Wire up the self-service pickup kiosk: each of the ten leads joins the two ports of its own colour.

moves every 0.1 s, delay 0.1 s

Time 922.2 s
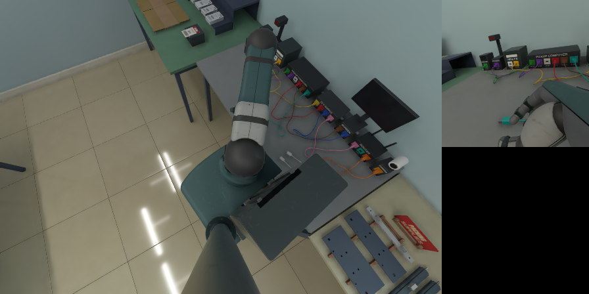C567 R522707398457560567584499555012t515528624i516566625m506543574e526594372 E462569

hold
R504500503500501500500t500498500i500502500 B500500500
R508500507499501499500
R512501511498502499500
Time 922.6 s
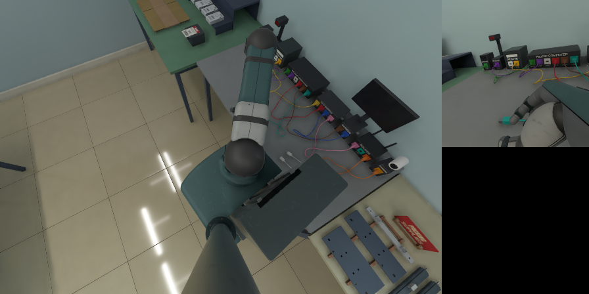C567 R522707398457560567584499555012t515528624i516566625m506543574e527594372 E462569

R514501514498502499500t500499500
R517501517498503499500i499500500
R518501517498503499500
R513500511
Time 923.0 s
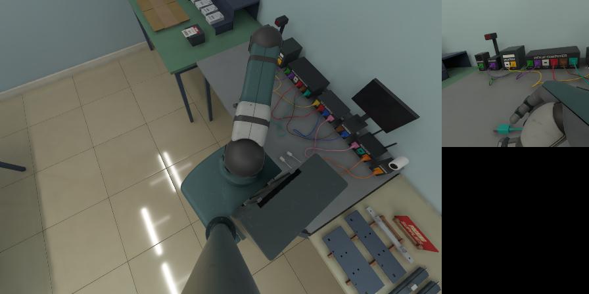C567 R528707404460563567585499552015t515526624i516568625m506543574e530591371 E462569

R506500505
R508500506499501499500
R513501511498502499500
R516501514498502499500
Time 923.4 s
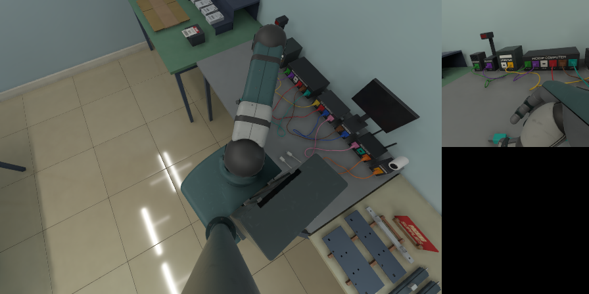C567 R532707408462564567586499550015t515526624i515568625m506543574e532589370 E462569

R514501514498502499500
R509500508
R505500504
R506503504
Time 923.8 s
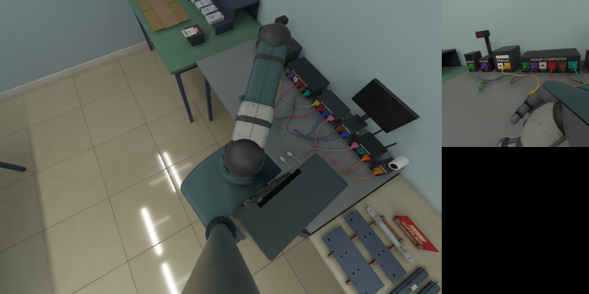C567 R537708413464566566587500549015t515526624i515568625m506543574e534588369 E462569

R508506507499501500500
R507509506
R505512503
R502512501
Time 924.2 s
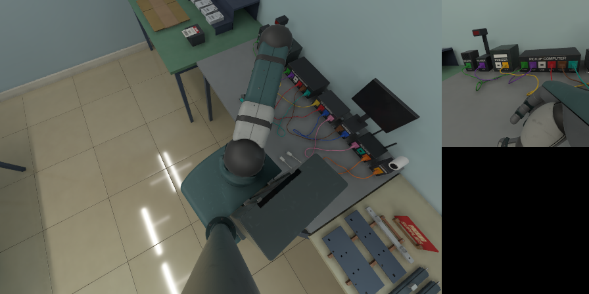C567 R540710415465567566588500548015t515526624i515568625m506543574e535589369 E462569

R501511500
R500506500
R500503500
hold
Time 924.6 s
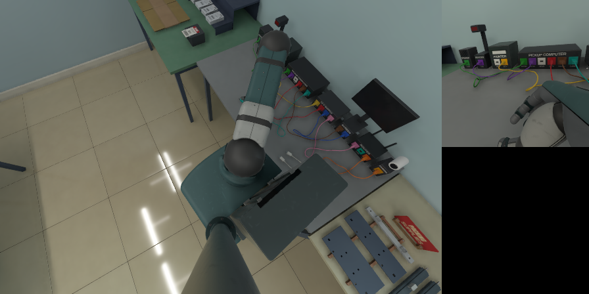C567 R540714415465567566588500547015t515526624i515568625m506543574e536594370 E462569

hold
R496502502500499500500
R491504505500497500500
R486506507500496500500
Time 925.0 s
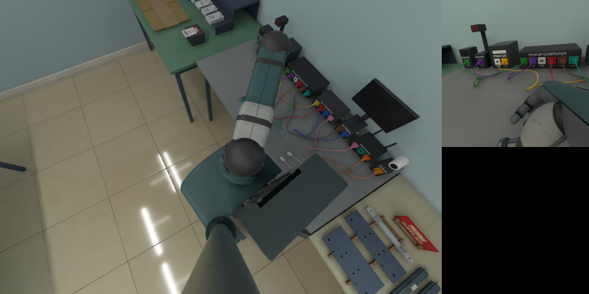C567 R540715416464567566588500548015t515526624i515568625m506543574e535594370 E462569

R485507507500496500500
R486510506500496500500
R487512505500497500500
R492512504500498500500
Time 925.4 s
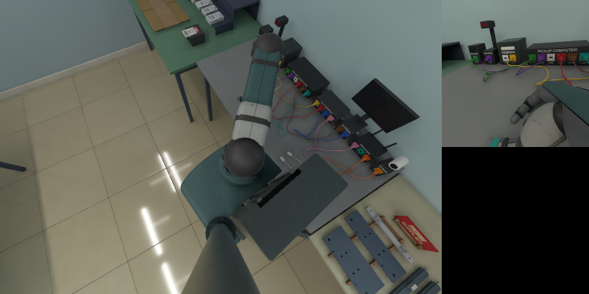C567 R534718418461567564585500552015t515526624i515568625m506543574e532597372 E462569

R496511502
R499510501
R500508500
R500505500
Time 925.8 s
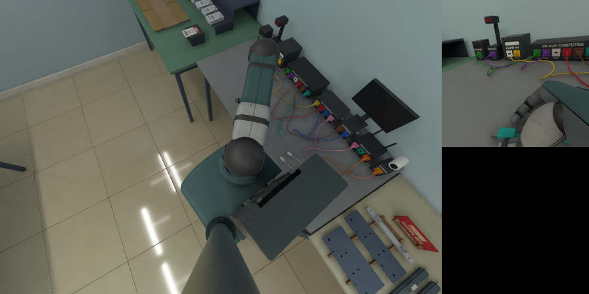C567 R532723419460567563584500554015t515526624i515568625m506543574e530602373 E462569

hold
hold
Rt499505500i500495500
hold
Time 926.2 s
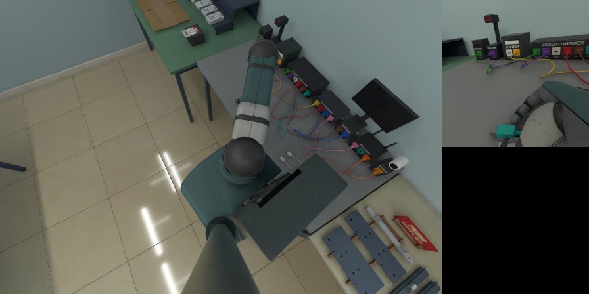C567 R532724419460567563584500554015t516526624i515567625m506543574e530603373 E462569

Rt499505500i500495500
Rt499505500i500494500
Rt499505500i501494500
Rt499505500i501493500
